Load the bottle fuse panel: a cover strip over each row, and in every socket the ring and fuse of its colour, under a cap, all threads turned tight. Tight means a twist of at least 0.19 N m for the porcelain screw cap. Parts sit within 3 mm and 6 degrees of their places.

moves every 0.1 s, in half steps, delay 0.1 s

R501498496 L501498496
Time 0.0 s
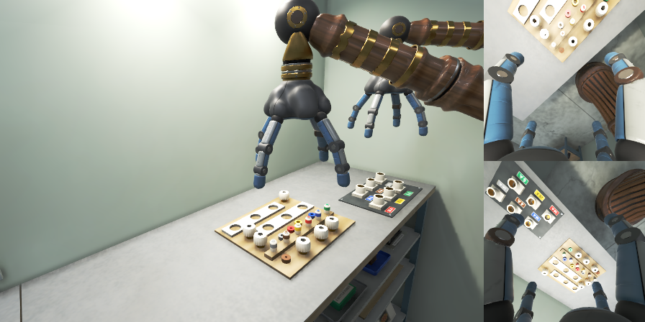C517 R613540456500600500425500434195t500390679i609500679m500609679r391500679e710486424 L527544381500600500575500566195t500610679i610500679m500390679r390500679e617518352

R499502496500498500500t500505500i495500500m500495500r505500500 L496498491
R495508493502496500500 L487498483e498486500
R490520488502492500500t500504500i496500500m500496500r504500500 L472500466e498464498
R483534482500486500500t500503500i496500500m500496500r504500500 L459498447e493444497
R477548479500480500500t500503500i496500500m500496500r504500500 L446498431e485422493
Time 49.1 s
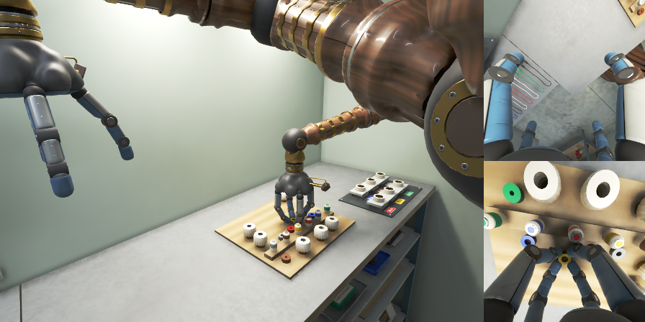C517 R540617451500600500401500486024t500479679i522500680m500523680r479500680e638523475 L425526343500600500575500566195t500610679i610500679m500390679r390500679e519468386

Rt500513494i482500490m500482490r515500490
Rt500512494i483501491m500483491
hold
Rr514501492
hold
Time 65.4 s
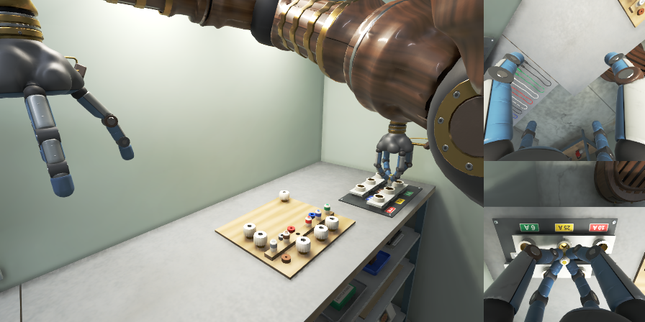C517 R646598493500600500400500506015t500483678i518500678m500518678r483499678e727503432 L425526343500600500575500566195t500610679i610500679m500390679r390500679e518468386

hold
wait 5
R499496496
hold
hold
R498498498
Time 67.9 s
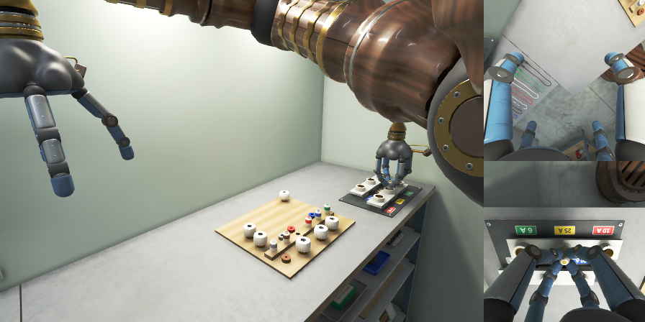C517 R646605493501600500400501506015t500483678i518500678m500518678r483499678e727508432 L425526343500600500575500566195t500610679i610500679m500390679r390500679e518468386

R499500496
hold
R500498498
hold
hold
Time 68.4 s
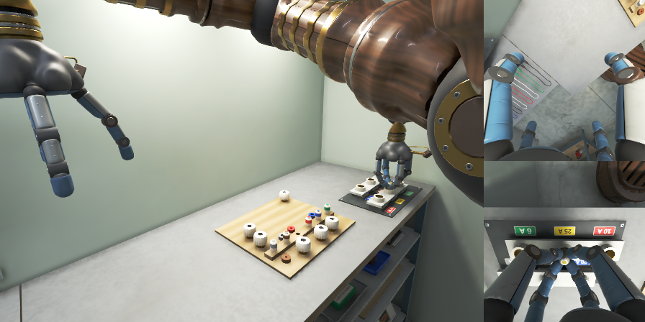C517 R646606493501600500400501506015t500483678i518500678m500518678r483499678e727508432 L425526343500600500575500566195t500610679i610500679m500390679r390500679e518468386

R498502498
R498506498
R499506496
R501504496t500508496i488500494m500488494r512499494e497500504
Rt500503498i496500498m500496498r504500498e497498504
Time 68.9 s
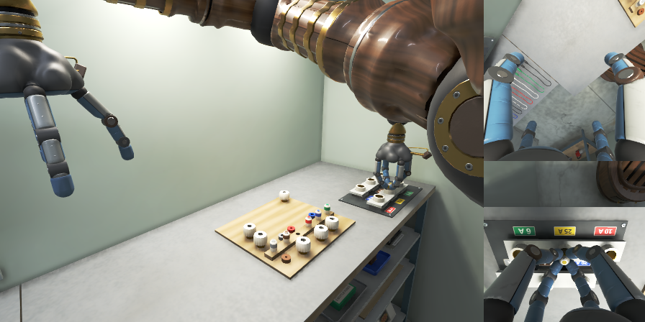C517 R646607493500600500400500506015t500483678i518500678m500518678r483499678e727509433 L425526343500600500575500566195t500610679i610500679m500390679r390500679e518468386

Rt500499500i501500500m500501500r499500500
Rt500499500i501500500m500501500r499500500
Rt500498500i502500500m500502500r498500500
Rt500498500i502500500m500502500r498500500
Rt500498499i503500499m500503499r498500499
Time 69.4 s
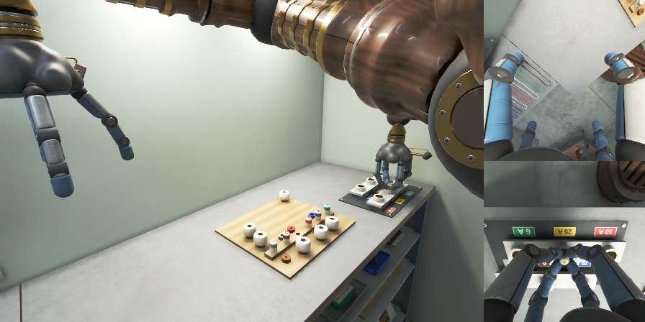C517 R646607493500600500400500506020t500480678i520499679m500520679r480499679e727509433 L425526343500600500575500566195t500610679i610500679m500390679r390500679e518468386

Ri502500500m500503500
Rt500499500r498500500
R498498498t500499501i501501501m500502501r498500501
Rt500498501r498501501
hold
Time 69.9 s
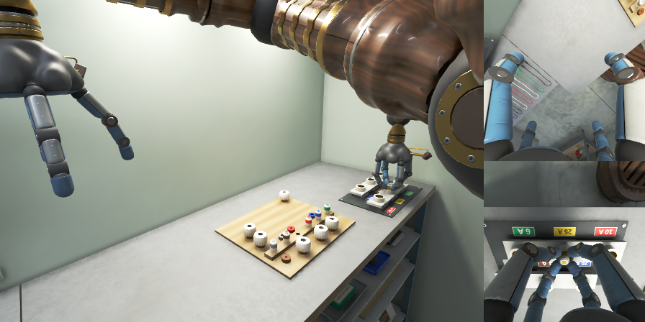C517 R646608493501600500400501506026t500477678i523500679m500523679r478500678e726509433 L425526343500600500575500566195t500610679i610500679m500390679r390500679e518468386

Ri501500500
Rr499500500
hold
hold
R500494498
R498492500
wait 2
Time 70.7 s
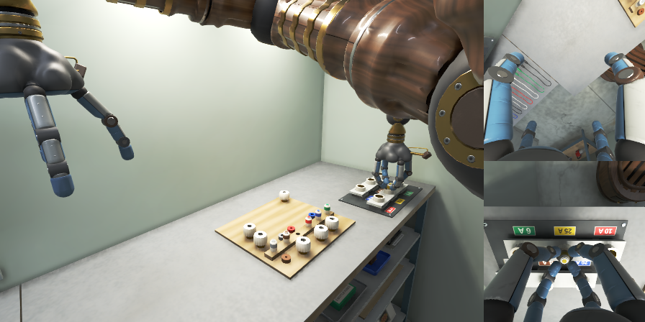C517 R646607493501600500400501506027t500476679i524500679m500523679r477500679e726508433 L425526343500600500575500566195t500610679i610500679m500390679r390500679e518468386

hold
Rt500505500i494500500m500495500r505500500
Rt500510500i490500500r510500500
Rt500504500i495500500m500495500r505500500
Rt500502500i497500500m500494500r505500500
Rt500508495i486500492m500486492r513500492
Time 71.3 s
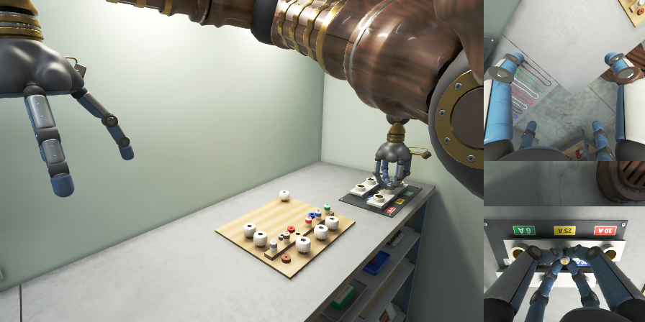C517 R646607493501600500400501506018t500482679i519500680m500519680r481500680e726508433 L425526343500600500575500566195t500610679i610500679m500390679r390500679e518468386

Rt500517490i474500484m500475484r525500484
Rt500517489i474500483
Rt500515491i477501485m500479487r521500487
Rt500516491i476501485m500478486r522500486
Ri475501484m500477485r523500485
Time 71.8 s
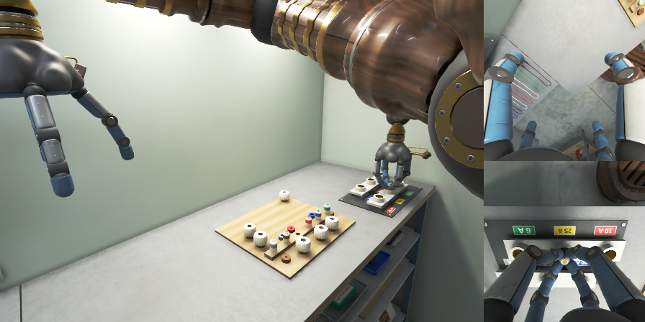C517 R646607493501600500400501506014t500483678i517500679m500517678r483500678e726508433 L425526343500600500575500566195t500610679i610500679m500390679r390500679e518468386

hold
Rt500516490
hold
Rt500508495i487500492m500488493r512500493
Rt500500501i499500500m500499500r501500500
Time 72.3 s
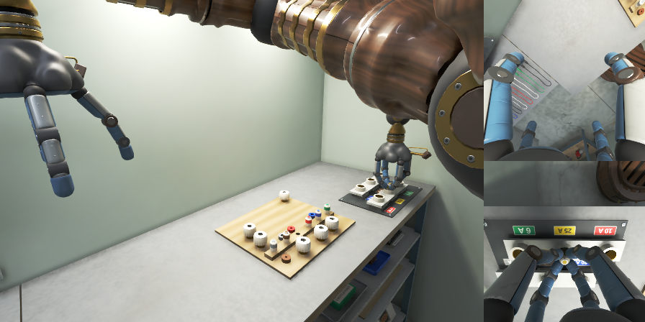C517 R646607493501600500400501506015t500483678i517500679m500518678r483500678e726508433 L425526343500600500575500566195t500610679i610500679m500390679r390500679e518468386

Rt500499500i501500500m500501500r499500500
Rt500499500i501500500m500501500r499500500
Rt500498499i501500499m500501499r498500499
Rt500498499i502500499m500502499r498500499
Rt500496499i504500499m500504499r496500499
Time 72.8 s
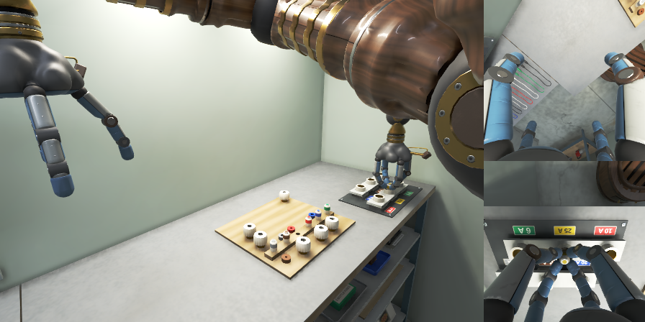C517 R646607493501600500400501506020t500480678i520500679m500520678r480500678e726508433 L425526343500600500575500566195t500610679i610500679m500390679r390500679e518468386

Rt500498500m500503500r497500500
Rt500498501
Rt500499501i501500501m500501501r499500501
Rr499500501
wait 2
R501498496
R501500496
hold
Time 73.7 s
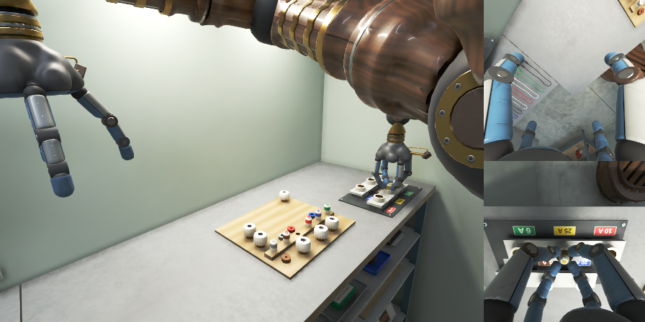C517 R646607493501600500400501506027t500477679i524500679m500524679r477500679e726508433 L425526343500600500575500566195t500610679i610500679m500390679r390500679e518468386

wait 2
Rt500505500i494500500m500495500r505500500
hold
Rt500505500i494500500m500495500r505500500
Rt500505500i494500499m500494500r506500500
Rt500501500i497500499m500498499r502500499
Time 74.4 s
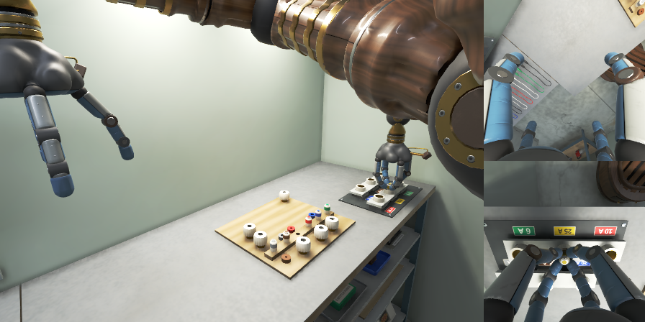C517 R646607493501600500400501506018t500482679i519500680m500520680r481500679e726508433 L425526343500600500575500566195t500610679i610500679m500390679r390500679e518468386

Rt500509494i485500491m500485491r515500491
Rt500517488i473500482m500474482r526500482
Rt500520487i471500480m500471481r529500480
Rt500521486i468501477m499469478r531500478
Rt500522486i467501476m499468477r532500477
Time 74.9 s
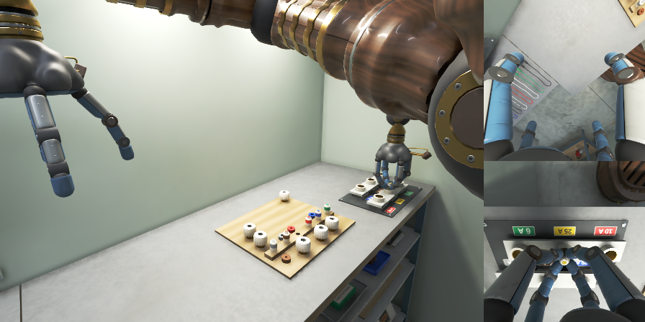C517 R646607493501600500400501506014t500484678i516499678m500517678r483500678e726509433 L425526343500600500575500566195t500610679i610500679m500390679r390500679e518468386

Rr533500477
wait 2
Rt500512494i482500490m500482490r518500490
Rt500500499i499500500m500499500r501500500
Rt500499500i501500500m500501500r499500500
Rt500499499i501500499m500501499r499500499
Rt500499499i501500499m500501499r499500499
Rt500498499i502500499m500502499r498500499
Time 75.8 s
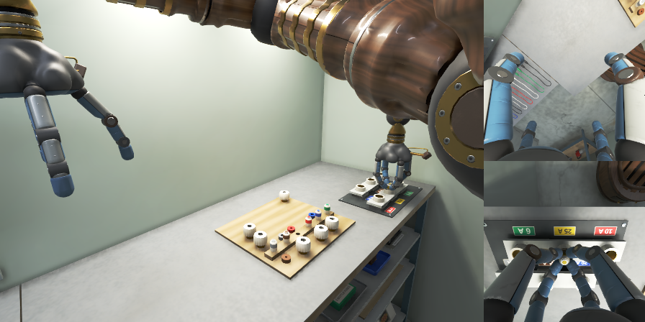C517 R646607493501600500400501506019t500481678i519499679m501520678r481500678e726508433 L425526343500600500575500566195t500610679i610500679m500390679r390500679e518468386

Rt500497500i503500500m500503500r497500500
Ri502500500
Ri503500501
Rt500499501r499500500
Rt500499501m500501500r499500500
Rt500499501i501501500
Rr499500501
Rt500499500
R499496496
R499494496
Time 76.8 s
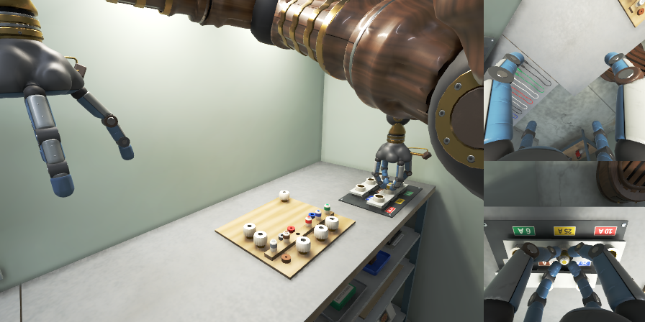C517 R646607493501600500400501506027t500476679i523500679m501523678r476500679e726508433 L425526343500600500575500566195t500610679i610500679m500390679r390500679e518468386

hold
hold
hold
Rt500505500i495500500m499496501r506500500
Rt500510500m499491501
Rt500505500i495500500m500495500r506500499
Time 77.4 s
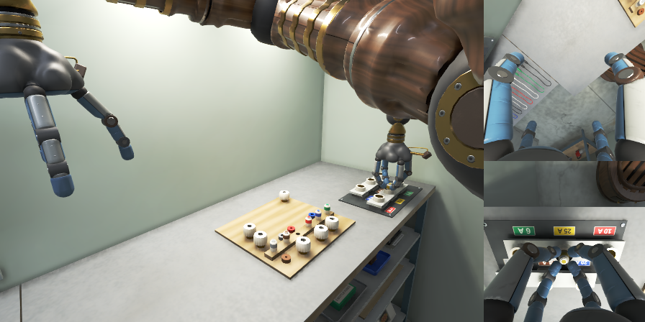C517 R646607493501600500400501506020t500481679i520500679m500520680r480500680e726508433 L425526343500600500575500566195t500610679i610500679m500390679r390500679e518468386

Rt500505500i494500500m500493499r506500499
Rt500502499i498500499m500496498r503500499
Rt500511494i486500492m500483491r514500492
Rt500519488i476500483m500473482r526500483
Rt500520488i474500483m500470481r527500482
Rt500519489m500472482r526500483
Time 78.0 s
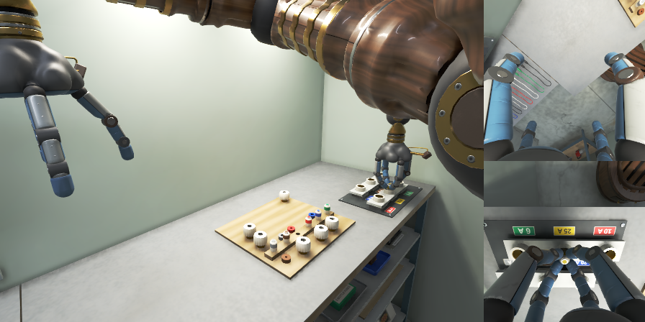C517 R646607493501600500400501506014t500484679i517500678m500518679r483500679e726508433 L425526343500600500575500566195t500610679i610500679m500390679r390500679e518468386

Rt500519488m500471481r527500482
Ri474500483
hold
R500498498
Rt500510494i486500492m500484491r514500492
Rt500500501i499500500m500499500r501500500
Rt500499500i501500500m500501500r499500500
Rt500499500i501500500m500501500r499500500
Rt500498499i502500499m500502499r499500499
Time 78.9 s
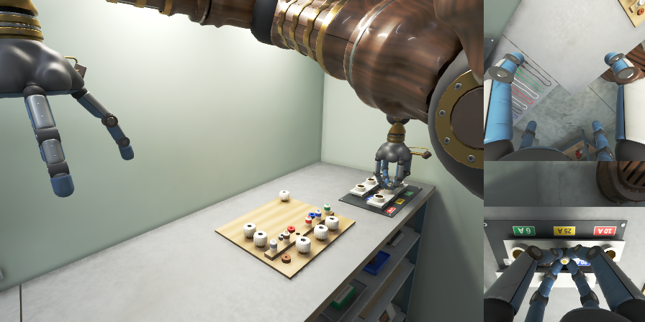C517 R646607493501600500400501506018t500482679i519500679m500520680r481500679e726508433 L425526343500600500575500566195t500610679i610500679m500390679r390500679e518468386

Rt500498499i502500499m500502499r498500499
Rt500495499i505500499m500505499r495500499
Rt500496500i504500501m500504500r496500500
Rm500502500
Ri501500501
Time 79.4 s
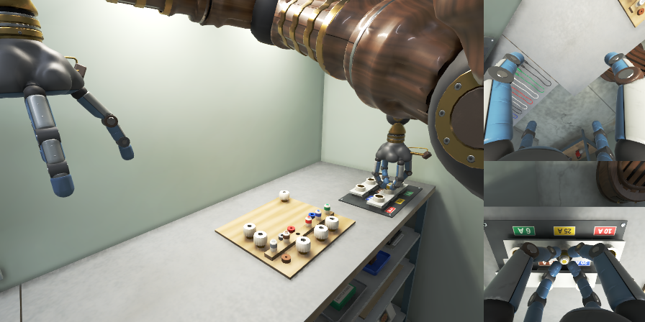C517 R646607493501600500400501506028t500477679i524500679m500524679r477500678e726508433 L425526343500600500575500566195t500610679i610500679m500390679r390500679e518468386

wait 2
R500488498
R499478496t500497500i503500500m500503500r497500500
R495470493500496500500t500491500i508500500m500508500r491500500
R486466487500492500500t500489500i511500500m500511500r489500500
R470476476500482500500
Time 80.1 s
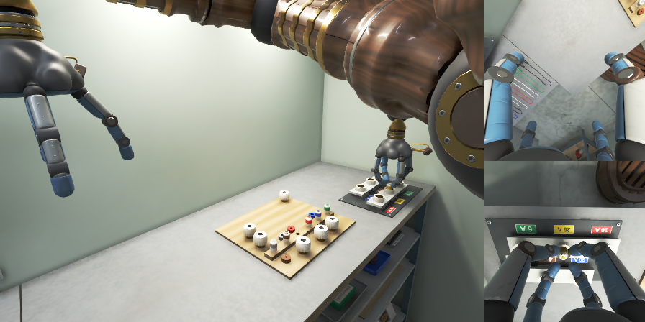C517 R644601492500600500400500503042t500469679i530500679m500530679r470500678e727505433 L425526343500600500575500566195t500610679i610500679m500390679r390500679e518468386

R452488462500470500500e481494523
R433496448500462500500e474496532
R416498437500460500500e463500542
R404498427498458500500e453506552
R399498424498456500500e442506560
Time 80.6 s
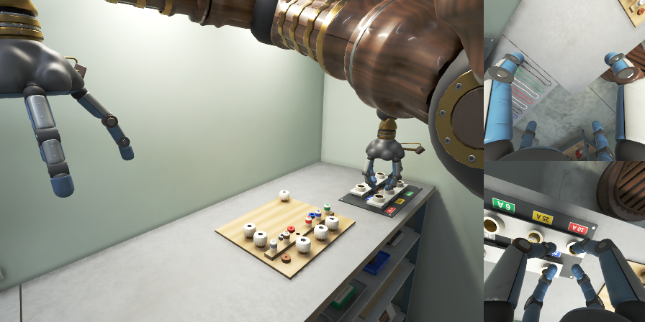C517 R625600478501600500405501468050t500465679i535500679m500535679r465500679e719504442 L425526343500600500575500566195t500610679i610500679m500390679r390500679e518468386

R399500422500456502500e431510560
R399498422500458502500e427510561
R399498422500458502500e412510565
R399498424500456500500
R401498424498456500500
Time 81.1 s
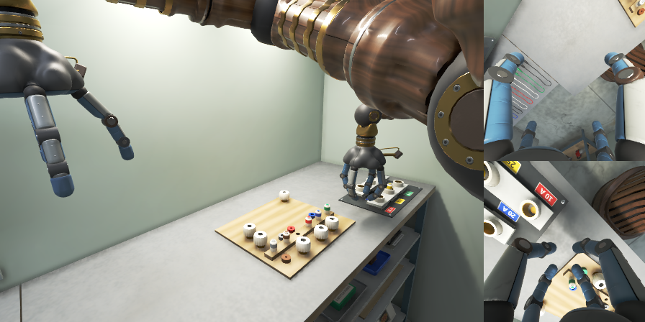C517 R596600457501600501427501432050t500465679i535500679m500535679r465500679e697506460 L425526343500600500575500566195t500610679i610500679m500390679r390500679e518468386

R404498427498458502500
R413498434500458502500
R426498441500458502500e403504536
R442500452500460502500
R456502463498462502500
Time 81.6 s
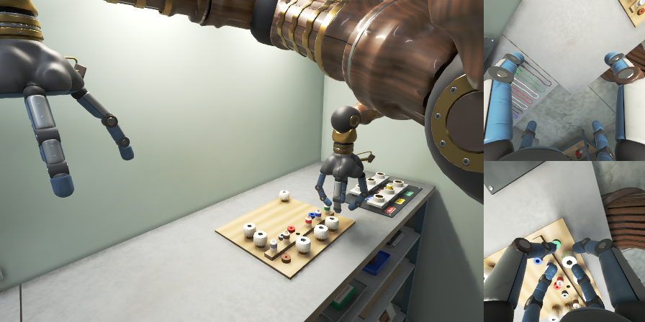C517 R574600441501600500459501409050t500465679i535500679m500535679r465500679e670508471 L425526343500600500575500566195t500610679i610500679m500390679r390500679e519468386

R470506474498472500500
R483508484500484500500
R491506492
R496500497500498502500
hold
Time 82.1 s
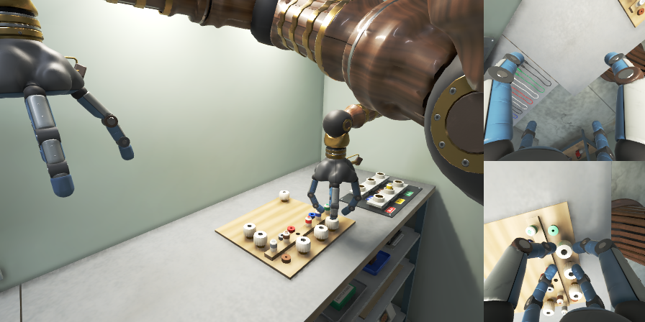C517 R569602437501600500474500404050t500465679i535500679m500535679r465500679e664510473 L425526343500600500575500566195t500610679i610500679m500390679r390500679e519468386

R500498498
hold
hold
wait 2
R500506498
R498514498
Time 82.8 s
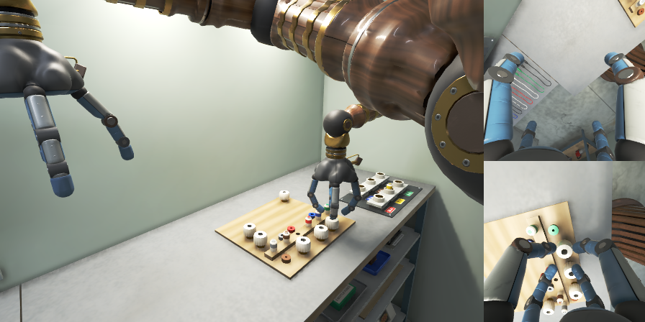C517 R569603437500600500474500404050t500465679i535500679m500535679r465500679e664510473 L425526343500600500575500566195t500610679i610500679m500390679r390500679e519468386

R499526496
R501534496
R501532496
R501526496
R500516498
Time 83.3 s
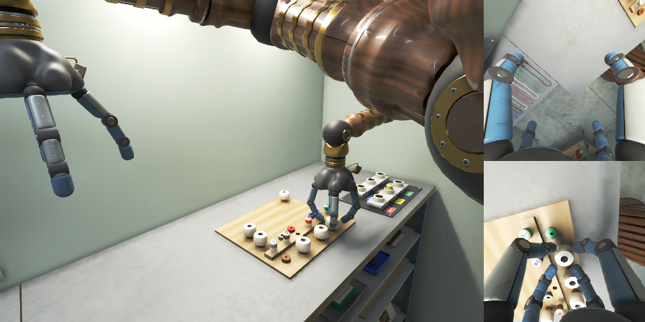C517 R569611437500600499474500404050t500465679i535500679m500535679r465500679e663516473 L425526343500600500575500566195t500610679i610500679m500390679r390500679e519468386

R500508498
hold
R498500498
Rt500502500i497500500m500497500r502500500
Rt500505500i495500500m500495500r504500500
R501498496i495500500m500495500
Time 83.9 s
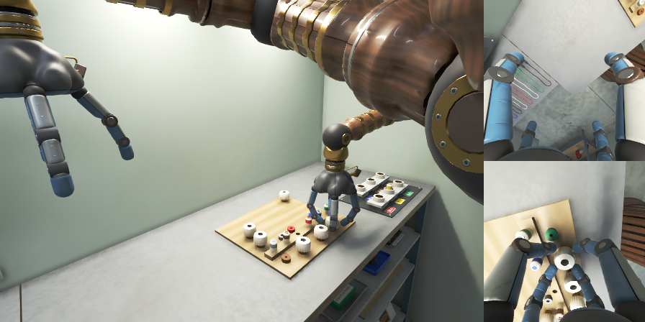C517 R569612437500600499473500404048t500466679i534500679m500534679r466500679e663517473 L425526343500600500575500566195t500610679i610500679m500390679r390500679e519468386

Rt500505500i494500500m500495500r504500500
Rt500505500i494500500m500495500r504500500
Rt500499500i499500500m500499500r504500500
Rt500502499i496500498m500495498r503500499
Rt500507496i489500494m500489494r509500495
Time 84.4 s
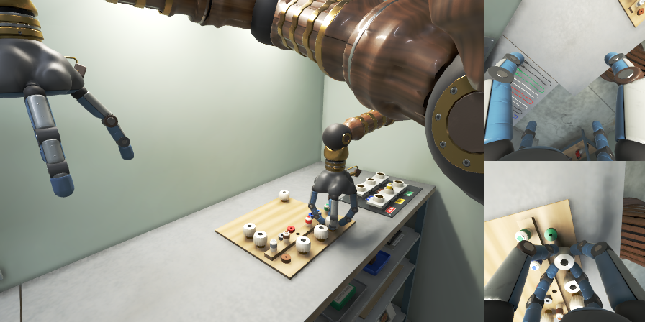C517 R569612437500600500474500404041t500470679i530500680m500530680r470500679e663517473 L425526343500600500575500566195t500610679i610500679m500390679r390500679e519468386

Rt500513494i482500491m500483491r515500492
Rt500513494i481500491m501482491r517500492
Rm501483492
Rt500510496i485499494m502486494r513501494
Rt500508496i488499495m502488495r511501495
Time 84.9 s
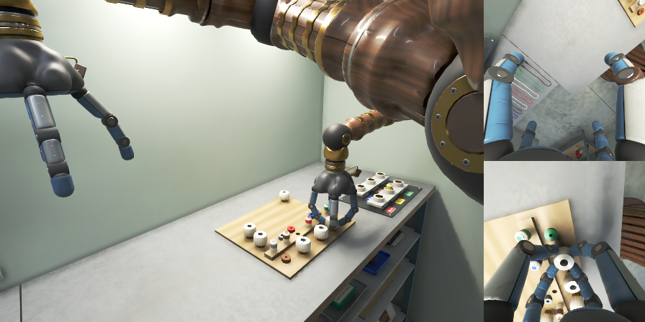C517 R569612437500600500473500404037t500472678i528501678m499528678r471500678e663517473 L425526343500600500575500566195t500610679i610500679m500390679r390500679e519468386

hold
hold
R500490498
R500478498
R507462503500498500500
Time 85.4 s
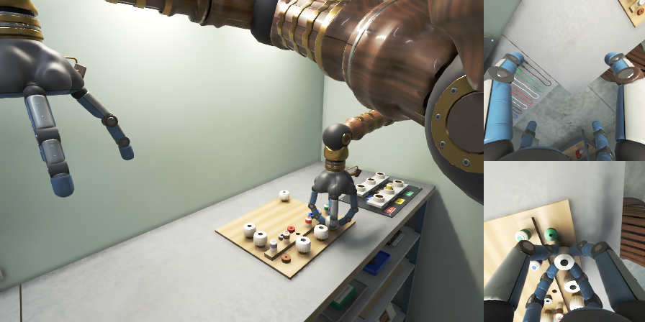C517 R569611437500600500474500404037t500471678i528500679m500529679r471500678e664515473 L425526343500600500575500566195t500610679i610500679m500390679r390500679e519468386

R517450509500492500500e521460498
R534444523500484500500t500509496i486499493m501486494r513501494e540444491
R552446536500480500500t500511495i484499492m501484493r514501493
R574456551500476500500t500512495i482498491m501483492r516501493
R588468562500472500500r516501492
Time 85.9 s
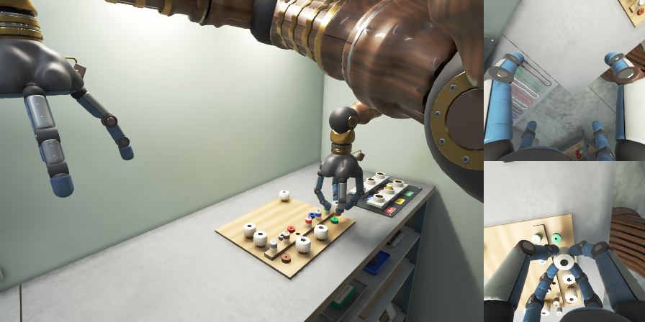C517 R578598444500600500486500401037t500472678i528500679m500528679r471500678e680502468 L425526343500600500575500566195t500610679i610500679m500390679r390500679e519468386

R595482569500472498500
R598492572500472498500e596470447
R601498570500472500500e589476442
R599498570502474500500e583480441
R599498570502474498500e567482446
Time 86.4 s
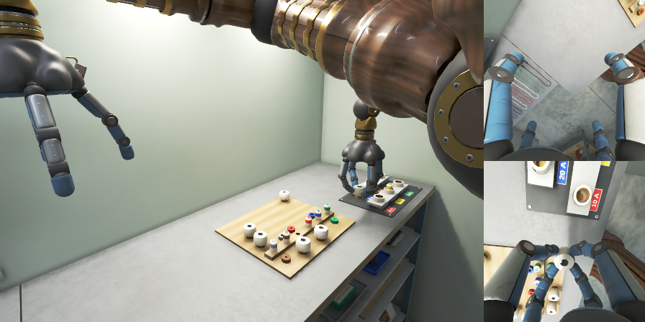C517 R605595464500600499513499401037t500472679i528500679m500528679r471500678e707494452 L425526343500600500575500566195t500610679i610500679m500390679r390500679e518468386

R598496572500472498500e556486450
R598498572500472498500e550492453
R595498567502472500500e546492454
R584496559502472500500
R572496550502472498500
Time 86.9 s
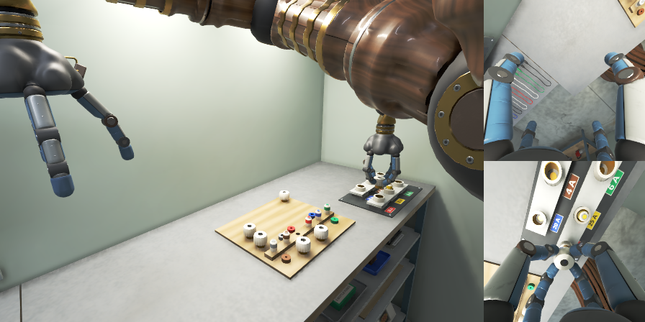C517 R632595483500600499539499408037t500472679i528500679m500528679r471500678e722492437 L425526343500600500575500566195t500610679i610500679m500390679r390500679e518468386

R556498539502474498500
R543498531500476498500
R529498520500482498500e505498495
R516498511502490500500e500494498
R507498503502496500500t500510495i485498492m502486493r513501494e500498500
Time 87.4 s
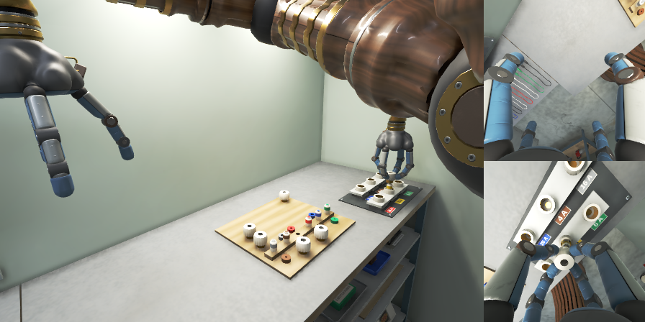C517 R645595493500600499557499418037t500472679i528500679m500528679r471500678e725491434 L425526343500600500575500566195t500610679i610500679m500390679r390500679e518468386

Rt500508496i488498494m502488495r510501496
hold
hold
hold
hold
hold
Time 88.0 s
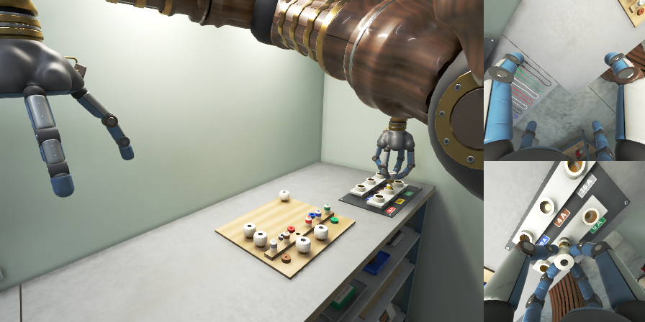C517 R646595493500600500558500419037t500471679i528500679m500529679r471500678e725491433 L425526343500600500575500566195t500610679i610500679m500390679r390500679e518468386

R501502496
R501508496
R500514498
R500516498
R498512498
R498506498
